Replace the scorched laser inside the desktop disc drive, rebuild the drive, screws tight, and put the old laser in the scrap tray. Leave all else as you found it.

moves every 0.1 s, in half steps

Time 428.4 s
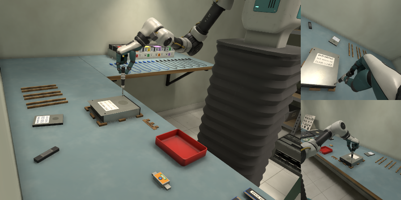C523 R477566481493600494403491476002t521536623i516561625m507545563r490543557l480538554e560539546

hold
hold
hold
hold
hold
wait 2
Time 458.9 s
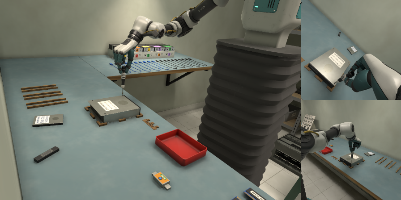C523 R477565482497600492435492424004t518534624i515562625m507544566r491541558l480539554e546518564

R497500496500430498500
R497500496500430498500
R497500496500428500500
R499500496498426500500
R499498494498424498500
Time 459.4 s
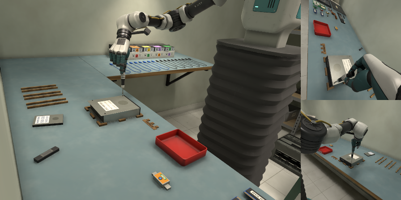C523 R476565481503600493493493400004t518534624i515562625m507544566r491541558l480539554e536512561

R499498494500418500500
R501500492500410500500
R503498490500414498500
R505494493500446498500
R504492497500488500500
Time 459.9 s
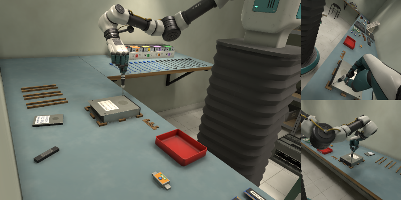C523 R476565479507600495552492415004t518534624i515562625m507544566r491541558l480539554e528521536

R501490504502540500500
R503488508502578500500
R505490509500588500500
R506492503500584502500
R504494499500580502500
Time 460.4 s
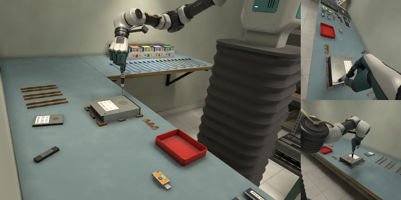C523 R476564481503600493490494401004t518534624i515562625m507544566r491541558l480539554e534513558

R504494497498572500500
R506496497498568500500
R506498497500566502500
R506496499500570502500
R504496499498572500500
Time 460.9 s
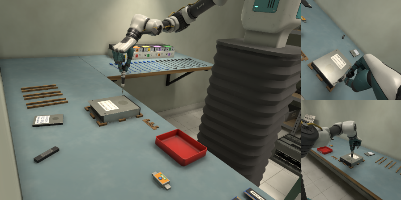C523 R477563481498600492433493426004t518534624i515562625m507544566r491541558l480539554e543513567

R504496499500576500500
R504496499500586502500
R504496499502592502500
R504498497502594500500
R505498495502596498500
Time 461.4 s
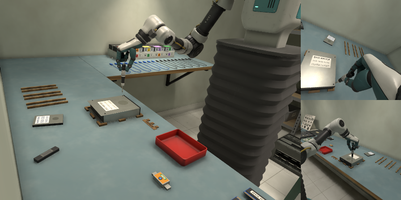C523 R477563482492600495400492495004t518534624i515562625m507544566r491541558l480539554e560541542

R507498493502602498500
R507498493502608498500
R505498491502610498500
R503498490502604500500
R503496492502570500500
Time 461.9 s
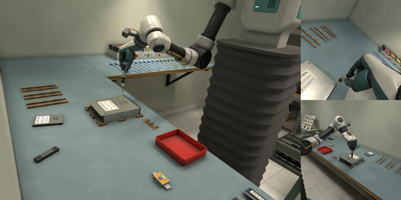C523 R478563480491600503437492577004t518534624i515562625m507544566r491541558l480539554e562547503

R502496496502528498500
hold
R504496501
hold
hold
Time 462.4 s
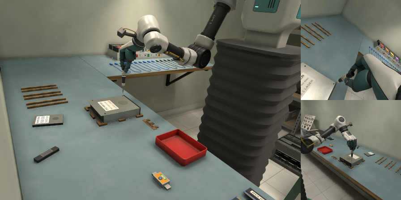C523 R479563481493600504441492581004t518534624i515562625m507544566r491541558l480539554e560545499

R502504498
R502510498
R502512498
R502506500
R502502500
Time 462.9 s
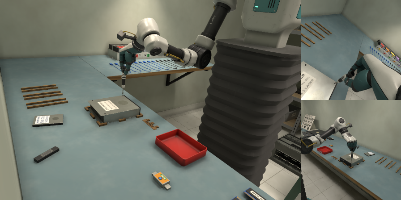C523 R478565480493600504441492581004t518534624i515562625m507544566r491541558l480539554e560546499

hold
hold
hold
R502498502500456500500
R499498504500412500500
R501498506500390500500
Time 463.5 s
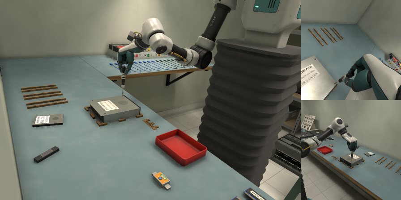C523 R478565481492600501415493551004t518534624i515562625m507544566r491541558l480539554e564548508

R499498506500388500500
R498498504500392500500
R498498500500396500500
R498498498498400500500
R499498496498402500500
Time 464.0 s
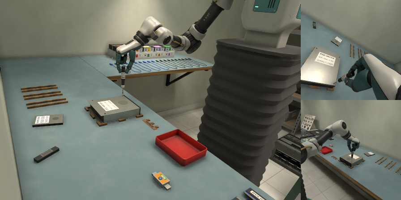C523 R477565482494600495408493461004t518534624i515562625m507544566r491541558l480539554e558537548

R501498496498408500500
R499498496498418500500
R499498496498426498500
R497500496500430498500
R497500496500430500500
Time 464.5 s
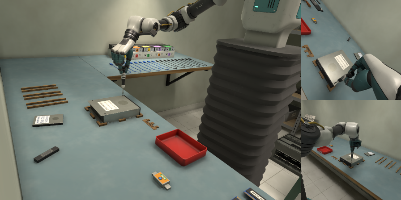C523 R477565481500600493456493411004t518534624i515562625m507544566r491541558l480539554e541512566

R497500496500430500500
R497500496500426500500
R499498494498422500500
R501498494498418498500
R501500492500412498500
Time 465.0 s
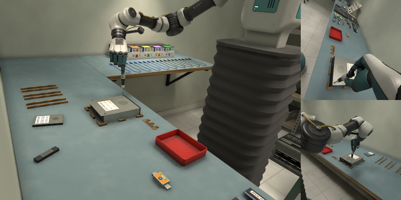C523 R476565481505600493523492403004t518534624i515562625m507544566r491541558l480539554e533517552

R501498490500414500500
R503494492500446500500
R502490498502488500500
R503488504502540500500
R503488508502576500500
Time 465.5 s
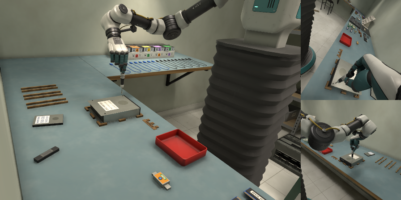C523 R476564480506600495535493407004t518534624i515562625m507544566r491541558l480539554e529520541

R505492509500588500500
R506494503500584500500
R506494499500580500500
R504494497500574502500
R504496497498568502500
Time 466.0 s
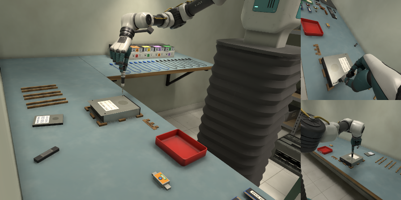C523 R476563481501600493465493407004t518534624i515562625m507544566r491541558l480539554e537509564

R506498499498568502500
R506496499498570500500
R506496499500574500500
R504496499500580500500
R504496499502588502500
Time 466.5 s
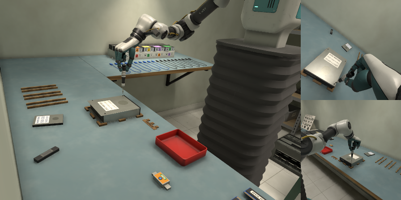C523 R477563482495600492414492449004t518534624i515562625m507544566r491541558l480539554e549523562

R502496498502592502500
R505498495502594500500
R505500495502598498500
R507498493502602498500
R507498493502606498500
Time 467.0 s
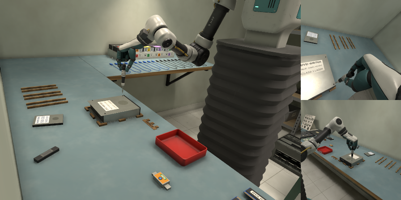C523 R478563481491600498406492534004t518534624i515562625m507544566r491541558l480539554e564547522

R505498493502610498500
R503498492502604498500
R503496492502566500500
hold
R504496501500504498500
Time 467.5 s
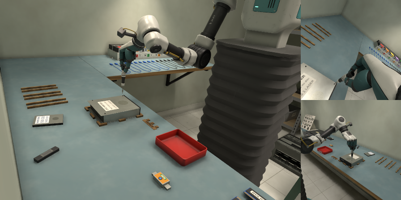C523 R478563480492600504441492581004t518534624i515562625m507544566r491541558l480539554e560545499

hold
hold
R502504498
R502512498
R502512500
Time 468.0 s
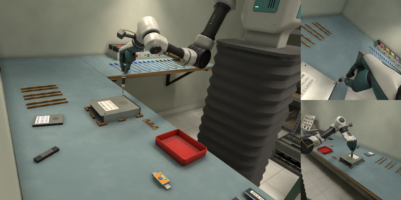C523 R478565480493600504441493581004t518534624i515562625m507544566r491541558l480539554e560545499

R502506500
R502502500
hold
hold
R502498502500456500500
R499500504500410500500
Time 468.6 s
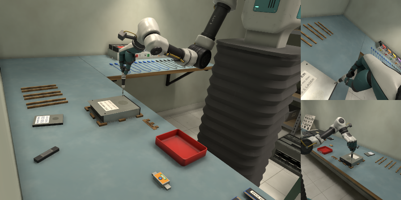C523 R478565481493600503433493574004t518534624i515562625m507544566r491541558l480539554e562547503

R501498506500390500500
R499498506500390500500
R498500504500392502500
R498498500500398502500
R498498498500398500500
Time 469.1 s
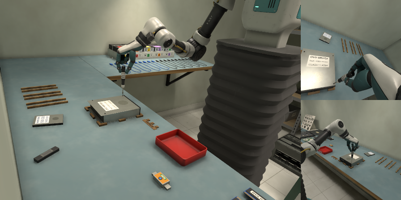C523 R477565482492600496401492487004t518534624i515562625m507544566r491541558l480539554e561542540

R499498496498400498500
R501498496498408498500
R499498496498418500500
R499500494498424500500
R497500496500428500500
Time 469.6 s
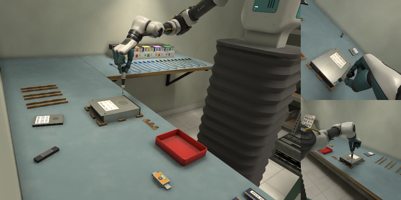C523 R477565482498600492440493420004t518534624i515562625m507544566r491541558l480539554e544514566

R497500496500432500500
R497500496500430498500
R497500496500426498500
R499498494498424500500
R501498494498418500500
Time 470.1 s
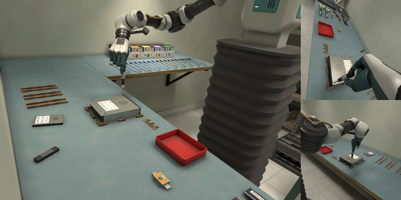C523 R476565481503600493500493400004t518534624i515562625m507544566r491541558l480539554e534514557

R501500494500410498500
R501498492500414498500
R503494492500444498500
R504490497500488500500
R504488502502538500500
